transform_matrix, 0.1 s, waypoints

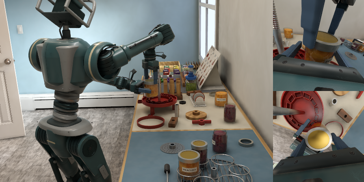R 499 -133 220, 0 0 -100, -35 -94 0, 83. L 503 -142 171, 26 -96 -9, -97 -26 0, 108. Base. Camera -971 -1241 699, 74 61 -28, 63 -78 -5
right matrix: 0.938 -0.346 0.005 0.499 -0.346 -0.938 0.002 -0.133 0.004 -0.003 -1.000 0.220; gripper: 0.083
left matrix: 0.023 -0.966 0.257 0.503 -0.089 -0.258 -0.962 -0.142 0.996 -0.001 -0.092 0.171; gripper: 0.108
base: 0.000 0.000 0.000

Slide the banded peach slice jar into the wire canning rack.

right matrix: 0.939 -0.344 0.005 0.506 -0.344 -0.939 0.001 -0.166 0.004 -0.003 -1.000 0.224; gripper: 0.073
left matrix: 0.027 -0.966 0.256 0.502 -0.091 -0.257 -0.962 -0.142 0.995 0.002 -0.095 0.171
